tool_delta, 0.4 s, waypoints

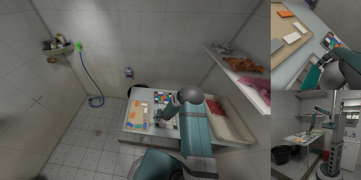R 233 873 414, -2 99 -10, 10 10 99, 44, tips 15 6 124, 15 86 125, 6 44 66. Base. Camera 1790, 0 74 67, 100 0 0

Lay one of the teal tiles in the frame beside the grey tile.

R470488512502498503485t500505500i500494500m500500500 B500500500
